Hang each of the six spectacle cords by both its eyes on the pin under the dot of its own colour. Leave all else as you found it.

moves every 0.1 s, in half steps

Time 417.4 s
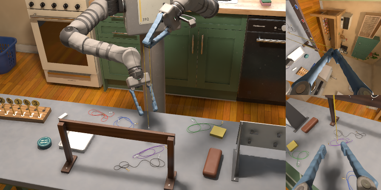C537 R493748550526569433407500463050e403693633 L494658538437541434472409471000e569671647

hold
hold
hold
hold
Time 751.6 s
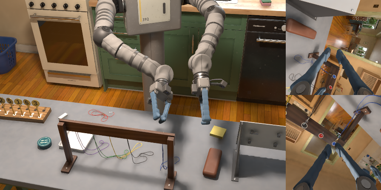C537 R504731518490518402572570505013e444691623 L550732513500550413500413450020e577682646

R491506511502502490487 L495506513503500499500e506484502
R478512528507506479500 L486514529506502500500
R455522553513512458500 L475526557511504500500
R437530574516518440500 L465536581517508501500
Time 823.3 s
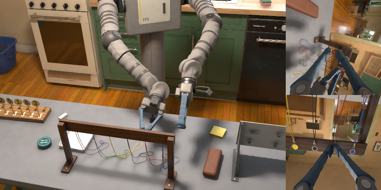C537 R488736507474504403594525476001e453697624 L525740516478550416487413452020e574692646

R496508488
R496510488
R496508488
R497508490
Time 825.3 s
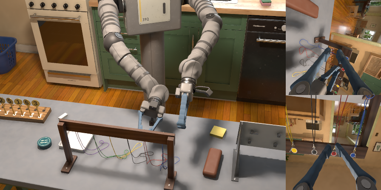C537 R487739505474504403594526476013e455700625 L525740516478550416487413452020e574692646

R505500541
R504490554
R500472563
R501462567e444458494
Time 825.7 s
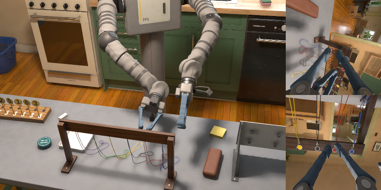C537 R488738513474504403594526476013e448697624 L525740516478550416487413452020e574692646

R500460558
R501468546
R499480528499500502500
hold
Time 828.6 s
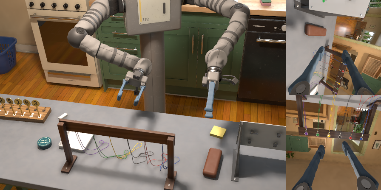C537 R470732554475504403594526477060e413693629 L555738532478550416487413452060e609686658

hold
hold
hold
hold
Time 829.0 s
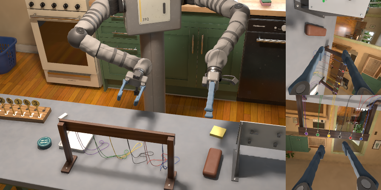C537 R470732554475504403594526477060e413693629 L555738532478550416487413452060e609686658

done
